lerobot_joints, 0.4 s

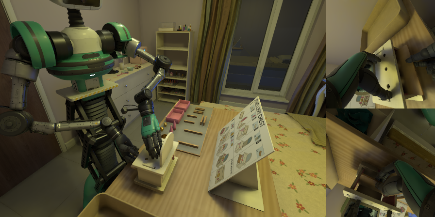R joints 11 33 -64 105 -26 -55 -103, 427 -72 59, 99 12 -1, -2 4 -100, 0, tips 16 39 124, 25 53 125, 7 54 125, -10 41 58, -21 38 54. L joints 62 27 -89 96 28 -52 25, 489 -27 123, 30 18 -93, -58 81 -3, 96, tips 15 9 123, 21 -100 126, 4 -104 125, -12 -105 122, -28 -105 102. Torso joints 397. Base. Camera 840 -406 575, -55 69 -46, 78 62 -1
{"right_j1.pos": 11.5, "right_j2.pos": 33.2, "right_j3.pos": -63.9, "right_j4.pos": 105.0, "right_j5.pos": -26.2, "right_j6.pos": -55.1, "right_j7.pos": -102.7, "right_grip.pos": 0, "right_thumb_x.pos": 15.7, "right_thumb_y.pos": 39.1, "right_thumb_z.pos": 123.9, "right_index_x.pos": 25.0, "right_index_y.pos": 53.2, "right_index_z.pos": 125.0, "right_middle_x.pos": 7.2, "right_middle_y.pos": 54.0, "right_middle_z.pos": 125.1, "right_ring_x.pos": -9.6, "right_ring_y.pos": 40.7, "right_ring_z.pos": 57.7, "right_little_x.pos": -20.7, "right_little_y.pos": 38.4, "right_little_z.pos": 54.2, "left_j1.pos": 61.7, "left_j2.pos": 26.9, "left_j3.pos": -88.7, "left_j4.pos": 96.2, "left_j5.pos": 27.9, "left_j6.pos": -51.7, "left_j7.pos": 24.9, "left_grip.pos": 100, "left_thumb_x.pos": 15.2, "left_thumb_y.pos": 8.8, "left_thumb_z.pos": 122.6, "left_index_x.pos": 21.0, "left_index_y.pos": -99.5, "left_index_z.pos": 125.8, "left_middle_x.pos": 3.6, "left_middle_y.pos": -103.9, "left_middle_z.pos": 125.2, "left_ring_x.pos": -12.1, "left_ring_y.pos": -104.9, "left_ring_z.pos": 121.9, "left_little_x.pos": -27.5, "left_little_y.pos": -104.8, "left_little_z.pos": 101.9, "t1.pos": 397.5, "forward.pos": 0.0, "left.pos": 0.0, "turn_left.pos": 0.0}

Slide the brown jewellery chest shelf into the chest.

{"right_j1.pos": 16.8, "right_j2.pos": 29.9, "right_j3.pos": -63.5, "right_j4.pos": 101.3, "right_j5.pos": -16.6, "right_j6.pos": -57.0, "right_j7.pos": -109.0, "right_grip.pos": 0, "right_thumb_x.pos": 21.3, "right_thumb_y.pos": 76.3, "right_thumb_z.pos": 102.3, "right_index_x.pos": 18.9, "right_index_y.pos": 33.0, "right_index_z.pos": 115.1, "right_middle_x.pos": 4.2, "right_middle_y.pos": 34.9, "right_middle_z.pos": 113.9, "right_ring_x.pos": -9.7, "right_ring_y.pos": 40.9, "right_ring_z.pos": 57.3, "right_little_x.pos": -20.2, "right_little_y.pos": 38.4, "right_little_z.pos": 54.6, "left_j1.pos": 61.4, "left_j2.pos": 26.4, "left_j3.pos": -89.1, "left_j4.pos": 94.8, "left_j5.pos": 28.4, "left_j6.pos": -51.8, "left_j7.pos": 24.6, "left_grip.pos": 84, "left_thumb_x.pos": 18.7, "left_thumb_y.pos": 6.7, "left_thumb_z.pos": 123.1, "left_index_x.pos": 23.7, "left_index_y.pos": -89.6, "left_index_z.pos": 127.8, "left_middle_x.pos": 3.7, "left_middle_y.pos": -104.1, "left_middle_z.pos": 125.2, "left_ring_x.pos": -12.1, "left_ring_y.pos": -104.1, "left_ring_z.pos": 121.8, "left_little_x.pos": -31.6, "left_little_y.pos": -108.8, "left_little_z.pos": 97.9, "t1.pos": 397.1, "forward.pos": 0.0, "left.pos": 0.0, "turn_left.pos": 0.0}
